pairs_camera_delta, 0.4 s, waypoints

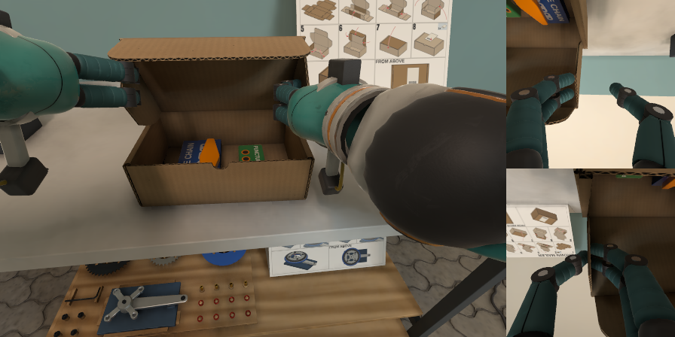R 65 -100 327, -12 -43 90, -99 12 -7, 0, tips 0 -9 145, 12 5 145, -12 5 147. L -177 -93 273, -3 -27 96, -100 -1 -4, 47, tips 0 34 145, 12 -29 146, -12 -30 146. Base. Head -8 39. Camera 1046, 0 -78 -63

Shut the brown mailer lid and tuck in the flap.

R: position x=+0 y=+0 z=+0 rotation rx=+0.3 ry=+0.0 rz=+0.0 thumb thumb_x=+0 thumb_y=+24 thumb_z=-14 index index_x=+0 index_y=-16 index_z=-8 middle middle_x=+0 middle_y=-20 middle_z=-12 | L: position x=-38 y=-7 z=-16 rotation rx=-17.9 ry=-0.9 rz=-3.2 grip=+15 thumb thumb_x=+0 thumb_y=+7 thumb_z=+0 index index_x=+0 index_y=-12 index_z=+0 middle middle_x=+0 middle_y=-11 middle_z=+1 | base forward=+0 left=+0 turn_left=+0.0
